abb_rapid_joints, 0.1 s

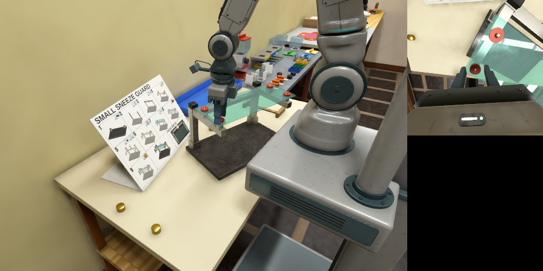R joints -13 11 1 145 -5 22 2, 346 67 237, 4 -2 -100, 28 -96 3, 42. Torso joints 607. Base. Camera -33 638 630, 51 -65 -56, -80 -61 -2
MoveAbsJ [-13.0,10.6,1.4,145.2,-4.6,22.0,2.0], vmax, fine, tool0;
g_MoveTo 41.5;
Set_torso [607.1];
Set_base [0.0,0.0,0.0];

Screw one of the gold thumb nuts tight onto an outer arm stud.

MoveAbsJ [-13.3,7.5,1.9,144.0,-4.0,26.3,2.1], vmax, fine, tool0;
